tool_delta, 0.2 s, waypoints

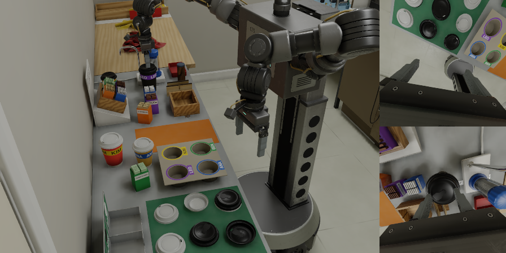R -237 782 1694, 0 100 0, -19 0 98, 54. L 157 673 884, 0 100 0, -41 0 91, 110. Base. Camera 955, -2 57 82, 100 3 0

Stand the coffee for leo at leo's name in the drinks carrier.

R500500492500500500540 L500499500 B500500500
